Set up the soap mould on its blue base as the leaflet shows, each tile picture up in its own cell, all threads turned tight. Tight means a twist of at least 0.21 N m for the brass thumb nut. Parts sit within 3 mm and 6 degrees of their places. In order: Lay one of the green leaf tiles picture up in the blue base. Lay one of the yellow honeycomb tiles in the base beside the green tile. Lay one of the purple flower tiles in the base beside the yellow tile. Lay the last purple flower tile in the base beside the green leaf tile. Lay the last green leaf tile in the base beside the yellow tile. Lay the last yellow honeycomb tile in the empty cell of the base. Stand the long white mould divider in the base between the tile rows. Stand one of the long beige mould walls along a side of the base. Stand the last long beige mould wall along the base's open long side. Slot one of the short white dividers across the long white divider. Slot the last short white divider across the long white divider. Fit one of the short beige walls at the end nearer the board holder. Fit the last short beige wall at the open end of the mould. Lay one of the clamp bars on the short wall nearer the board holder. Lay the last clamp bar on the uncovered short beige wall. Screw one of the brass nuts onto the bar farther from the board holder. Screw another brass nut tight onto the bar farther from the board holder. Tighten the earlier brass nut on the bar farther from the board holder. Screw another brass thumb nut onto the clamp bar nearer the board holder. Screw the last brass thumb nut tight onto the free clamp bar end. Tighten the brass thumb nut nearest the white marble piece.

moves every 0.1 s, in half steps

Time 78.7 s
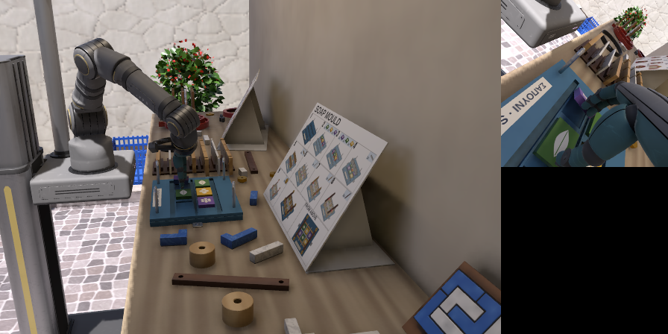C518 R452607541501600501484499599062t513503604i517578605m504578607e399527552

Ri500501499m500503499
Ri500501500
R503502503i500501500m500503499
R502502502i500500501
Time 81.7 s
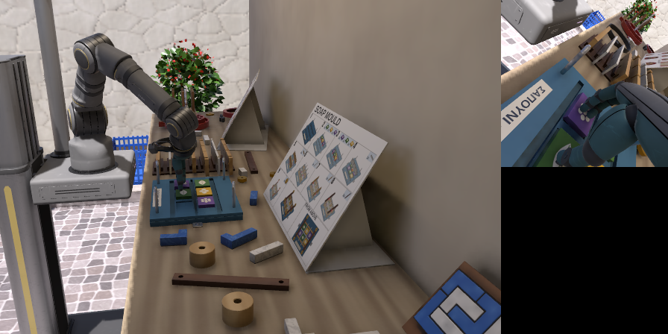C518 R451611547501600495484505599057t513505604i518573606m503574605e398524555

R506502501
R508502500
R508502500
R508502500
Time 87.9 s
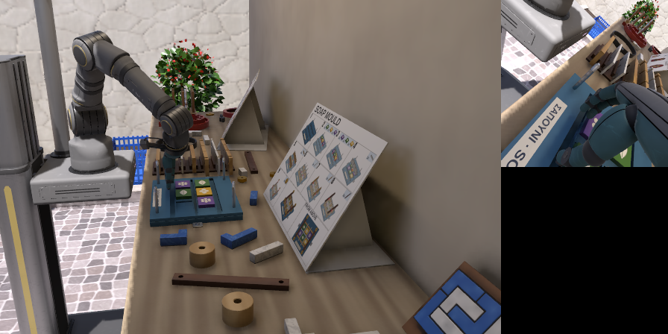C518 R443609544491599493484505599056t513505604i518573605m504573605e397522556

hold
R510494508500508500500t500498500i500503500m500503500
R522486516500516500500t500496500i500504500m500504500
R537478529500528498500
R547470537499536496500t500498500
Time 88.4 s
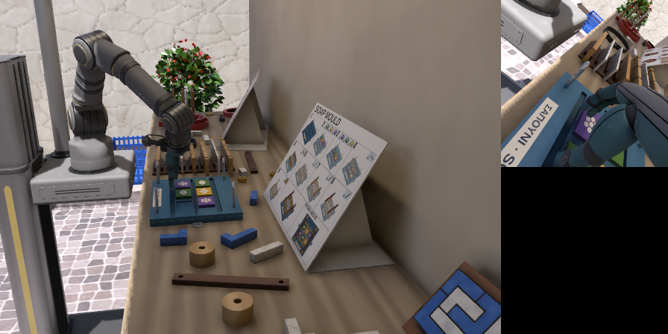C518 R446607546491599494492505599062t513502605i518577605m504577605e397521558

R554466543497544495500
R559464545497546495500
R559464545497546495500
R559464545499546496500
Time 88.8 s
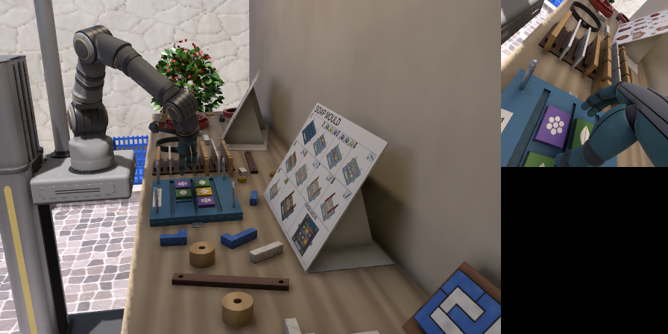C518 R455601554492600494518507598063t513501604i518577605m504577605e396518563

R559464545499546494500
R559464545499548494500
R559464545499546494500
R559464545499546496500
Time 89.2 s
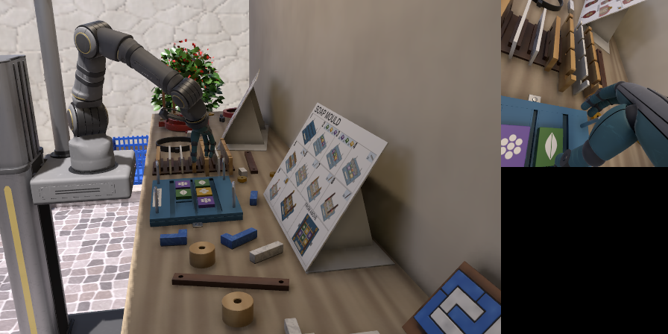C518 R465595562493600495545507589063t513501604i518577605m504577605e394515569

R559464545499546496500
R559464545499548496500
R559464545499546494500
R561464544499546494500
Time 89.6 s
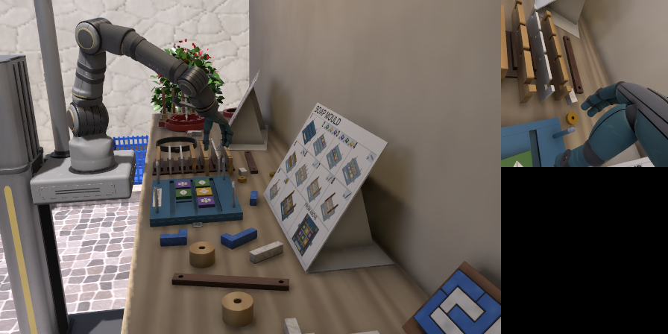C518 R475589570494600496568507573063t513501604i518577605m504577605e393513574

R561464544499546496500
R559462545501546496500
R559462545501546496500
R559464545501546496500
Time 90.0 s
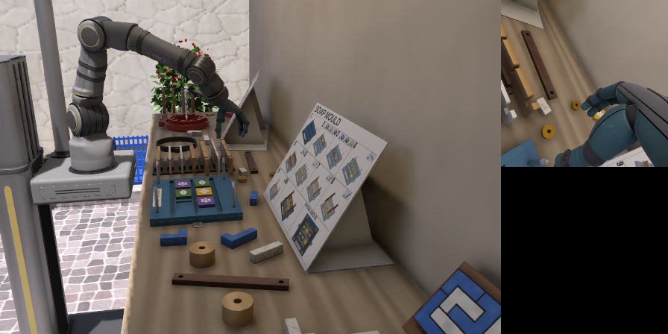C518 R486583578495600498586505551063t513501604i518577605m504577605e394512579

R559464545499548496500
R559464545499548496500
R559462545499548496500
R561464544501548496500
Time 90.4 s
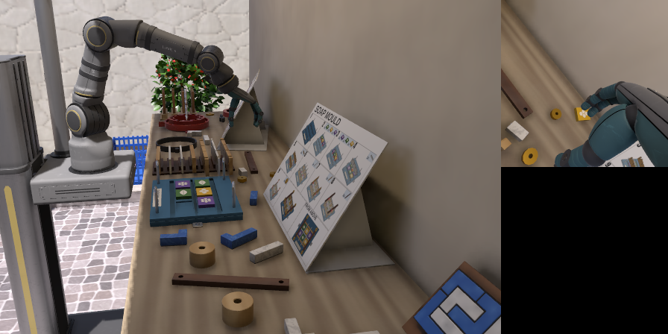C518 R496576586497600498597504525063t513501604i518577605m504577605e396512582

R561464544501548496500
R559464545501548496500
R559464545499546496500
R559464545501548496500
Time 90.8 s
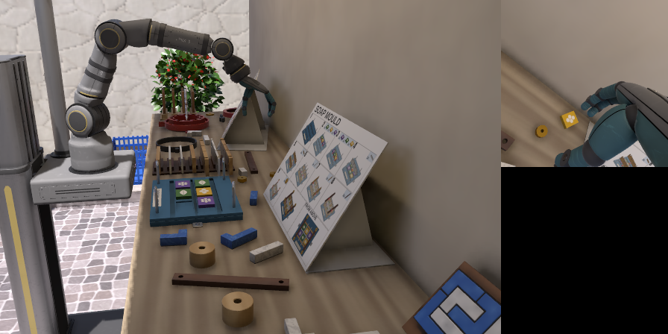C518 R506570594498600499600502497063t513501604i518577605m504577605e403515586

R559464545502548498500
R559464545502548498500
R556466543502546498500
R554468540499542496500
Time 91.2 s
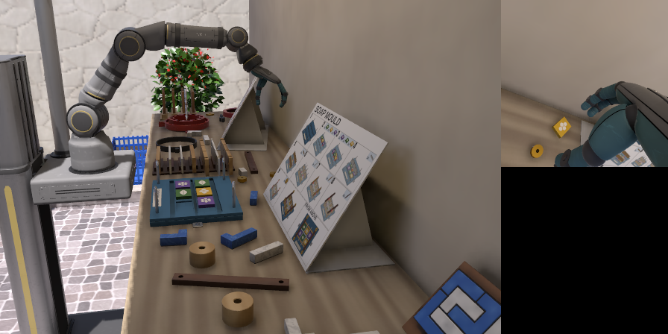C518 R516564602499600500595501470063t513501604i518577605m504577605e413521593

R544474531500534498500
R532480524500524498500
R517488513502514498500
hold
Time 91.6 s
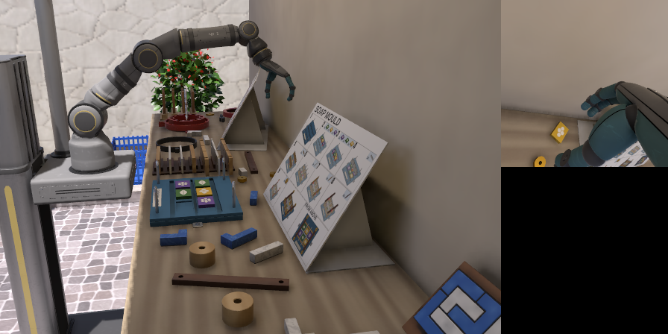C518 R522560606500600500589500454063t513501604i518577605m504577605e423529598

hold
hold
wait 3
R499500496
hold
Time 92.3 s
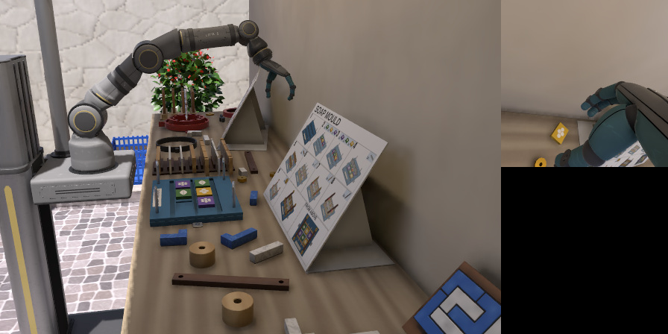C518 R522560606501600500588499453063t513501604i518577605m504577605e423529599

hold
hold
hold
B501496500
B502484500
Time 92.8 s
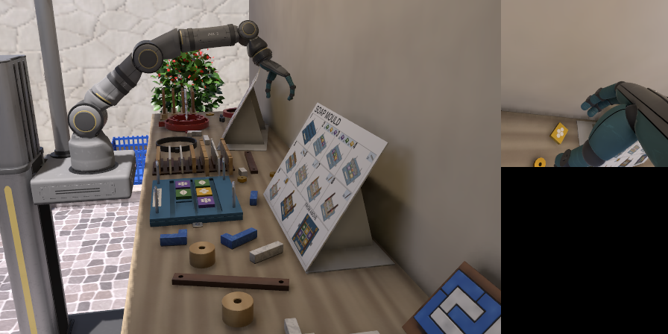C518 R522560606501600500588499453063t513501604i518577605m504577605e423529598

R501498496 B504467500
B506453499
B508446499
B508447499
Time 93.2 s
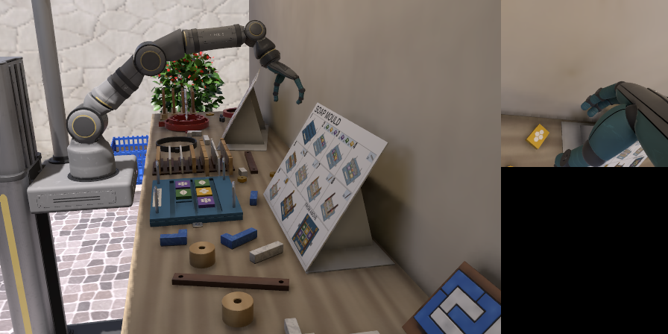C518 R529560587501600501588500453063t513501604i518577605m504577605e428529582

B506454500
B504469500
B502486500
hold
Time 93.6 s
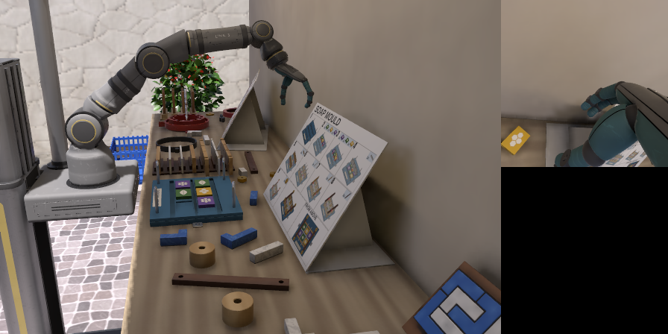C518 R532560576501600501588500453063t513501604i518577605m504577605e432529569

R500500508498500500500
R500500500
hold
hold
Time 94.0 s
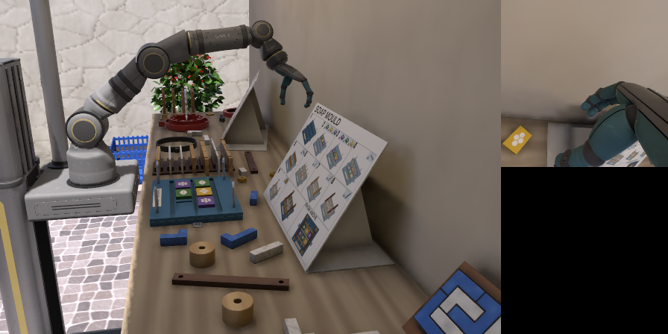C518 R532560577501600500588500453063t513501604i518577605m504577605e432530570

hold
R500496498
R496482499
R493470497
R494482499
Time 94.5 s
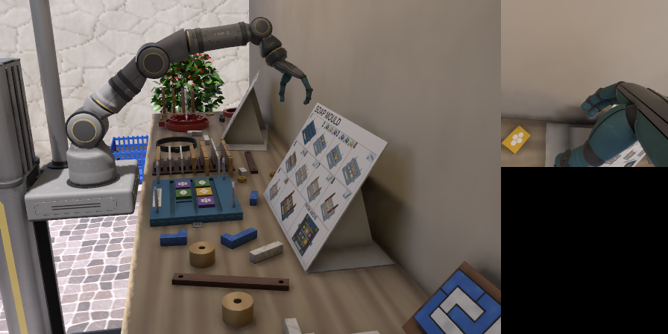C518 R531557577501600500588499453063t513501604i518577605m504577605e432529570

R498512498
R506556501
R515588501
R523612501
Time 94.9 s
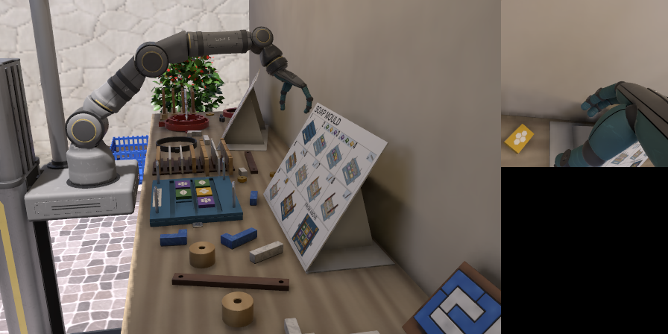C518 R532567577500600500588500453063t513501604i518577605m504577605e431529569

R525622501
R525626501
R525626501
R525620501
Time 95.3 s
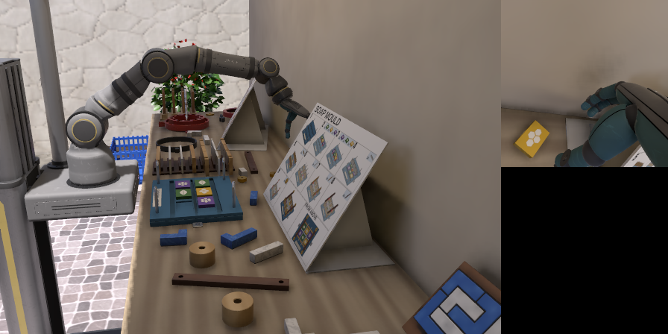C518 R537588577500600500588500453063t513501604i518577605m504577605e435533570

R523610501
R517588502
R513562501500500500500
R506534499
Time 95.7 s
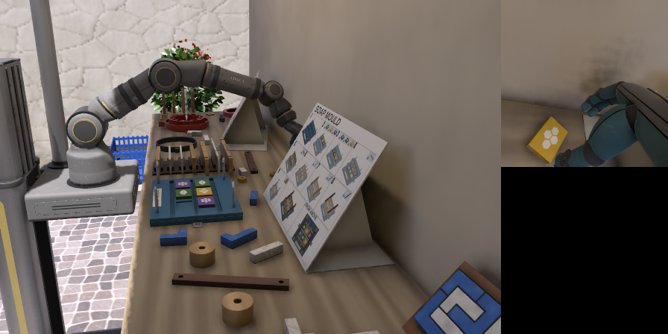C518 R540603578500600500588500453063t513501604i518577605m504577605e440540572

hold
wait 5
R500498500
hold
hold
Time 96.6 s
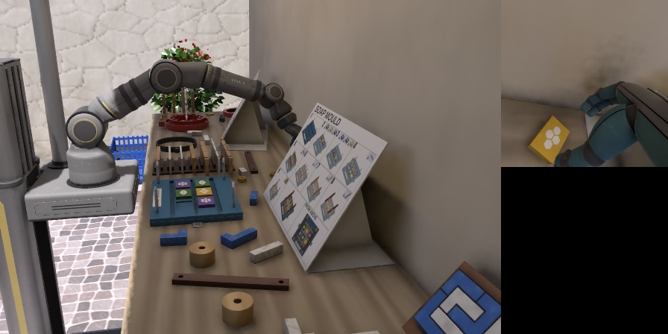C518 R540604578500600500588500453063t513501604i518577605m504577605e440540572

R500516502
R502534502500498500500
R503556503
R502566502
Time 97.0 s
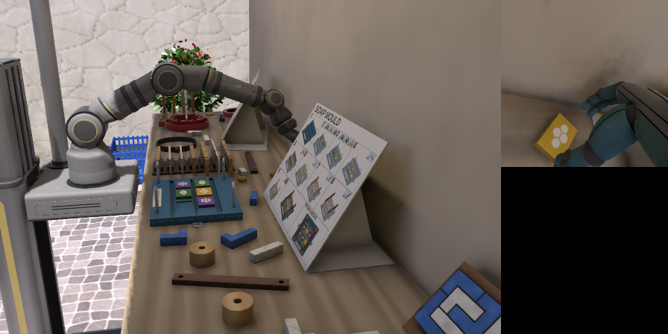C518 R540611578500600500589500454063t513501604i518577605m504577605e441542573

R502564502
R500550500
R500528500
hold
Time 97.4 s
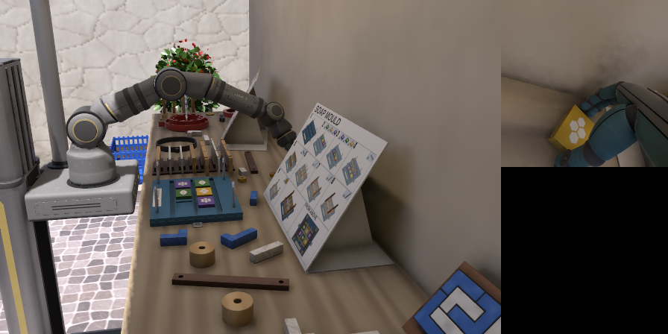C518 R540619579500600500589500454063t513501604i518577605m504577605e443546574

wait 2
Rt500503500i500496500m500497500
Rt500505500i500494500m500495500
Rt500505500i500494500
Rt500505500i500494500m500495500
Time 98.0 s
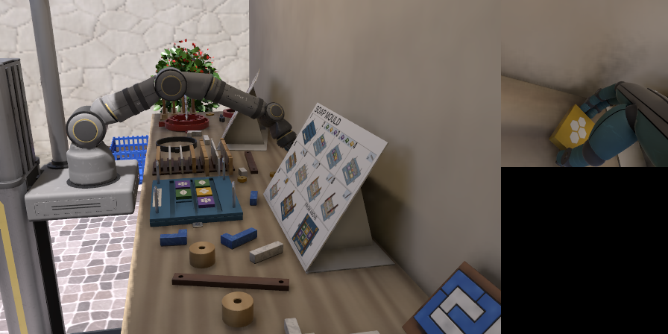C518 R540619579500600500589500454055t513505604i518572605m504573605e443546574

Rt500505500m500495500
Rt500501500i500499500m499500500
Rt500508500i500495500m500499500
Rt501516499i500490499m500496499
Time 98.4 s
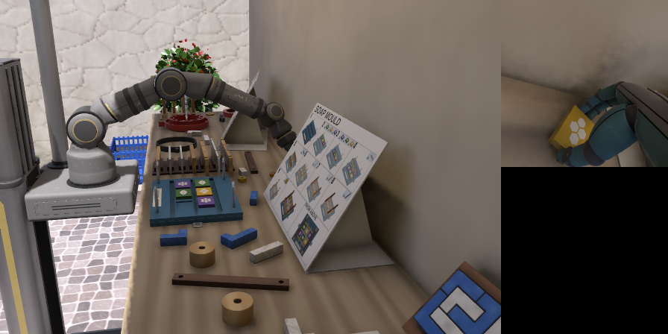C518 R540619579500600500589500454051t513507605i518570605m503571605e443546574

R500496498t501522498i499486499m500493499
R500478498
R500452498t501521497i499484498m500492499
R496416499
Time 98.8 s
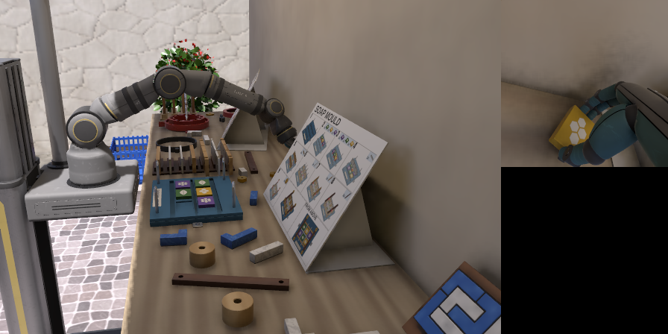C518 R540614578500600500589500454049t513508605i517569605m503570605e442545574

R492388500
R487368499
R483362498500500502500
R477362497
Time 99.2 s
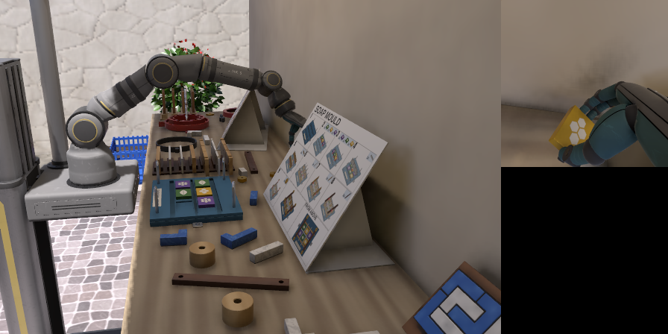C518 R538592578500600500589500454049t513508605i517569605m503570605e438537572

R472362496
R466364495
R464366494500498500500
R457368489500492500500
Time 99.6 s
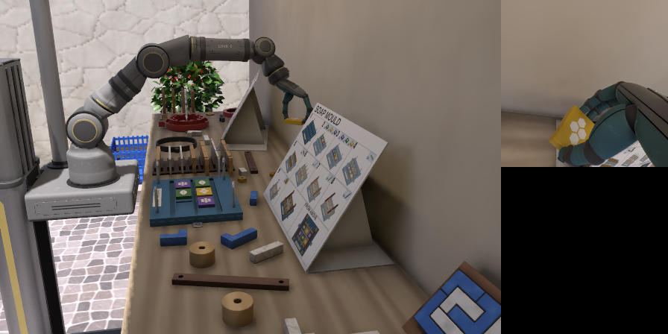C518 R532569578500600500589500454049t513508605i517569605m503570605e432530570

R451376484500484500500
R449410474500472500500e447450464
R452450467500462500500e441450455
R459494462500456502500
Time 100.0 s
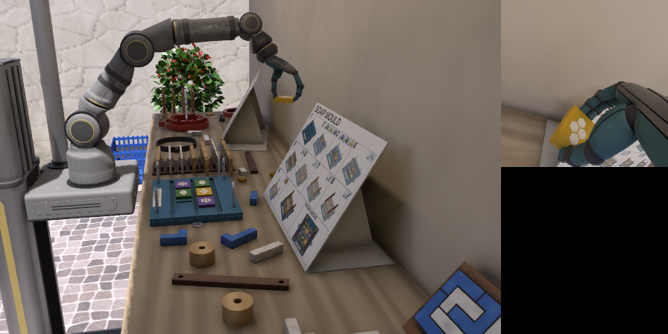C518 R524554573500600500595500470049t513508605i517569605m503570605e423521565

R465522463500454502500
R470538464500452502500
R472546463500452500500
R471546461500452500500
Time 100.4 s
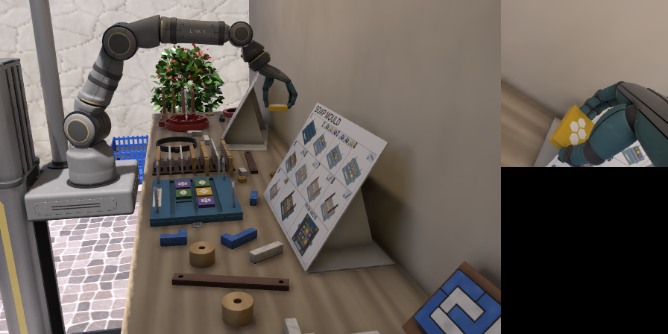C518 R518561567500600500600500498049t513508605i517569605m503570605e415516559

R471546461500452500500
R471546461500452500500
R473546461500452500500
R473546461500452500500
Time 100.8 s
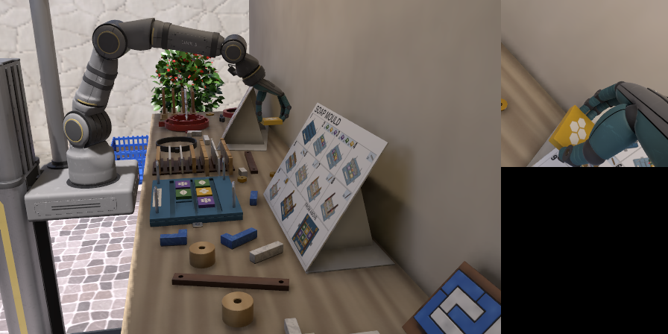C518 R514569560500600500596500527049t513508605i517569605m503570605e411515553

R474546463500452502500
R472546465500454502500
R474542467500456502500
R480534472500464500500
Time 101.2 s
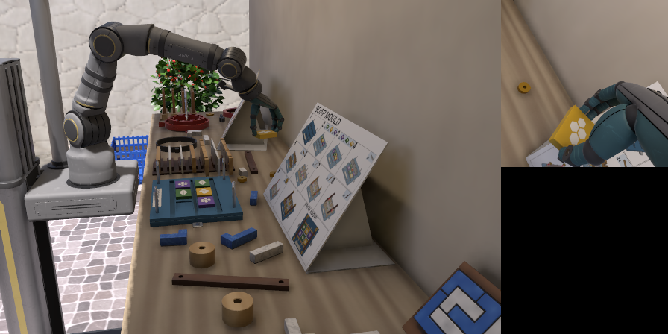C518 R509576554499600500586501552049t513508605i517569605m503570605e411516547

R485524479500474500500
R492512490500486500500
hold
hold
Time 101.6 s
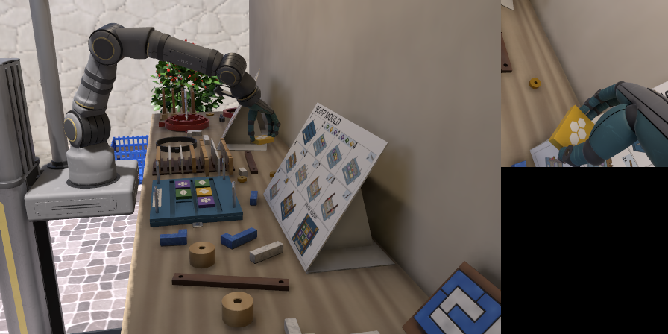C518 R507579552499600500581501559049t513508605i517569605m503570605e412517544

hold
R502500500
hold
B496500500
B484500500
B468500500
B453499501
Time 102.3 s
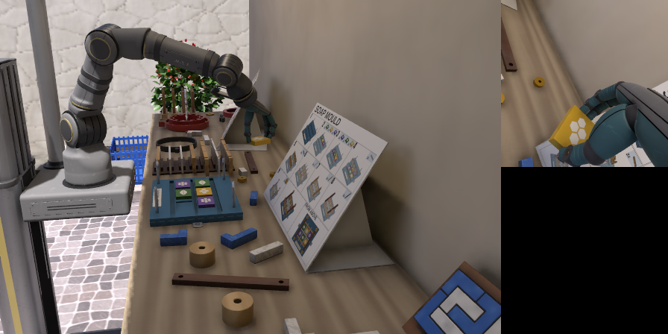C518 R503579552499600500581501559049t513508605i517569605m503570605e407517543

B444499501
B443499501
B450500500
B463500500
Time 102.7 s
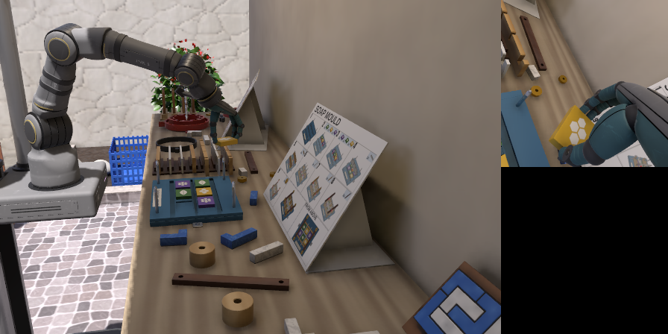C518 R480578547500600500581500559049t513508605i517569605m503570605e385517539

B480500500
hold
hold
hold
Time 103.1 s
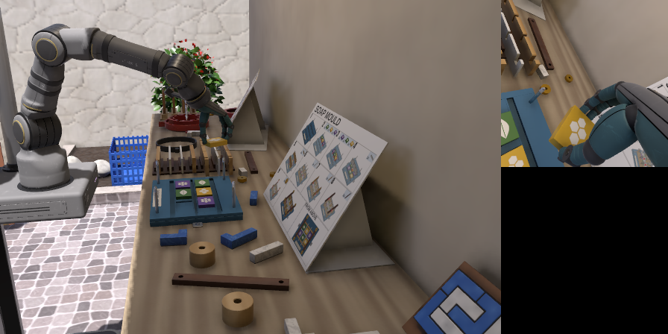C518 R476579547499600500581501559049t513508605i517569605m503570605e380517538

hold
hold
hold
R497508495500492500500
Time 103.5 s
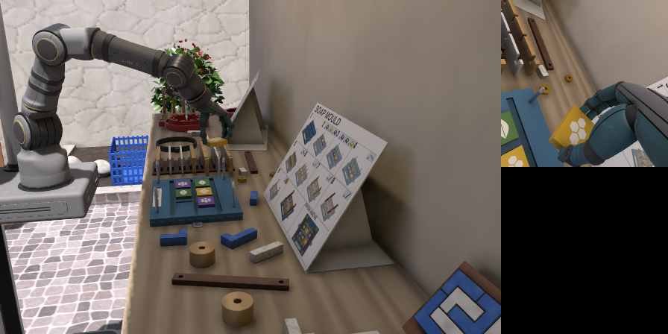C518 R476579547499600500581501559049t513508605i517569605m503570605e380517538

R491516488500484500500
R483528477500470500500
R477536470500462500500
R472544465500456500500
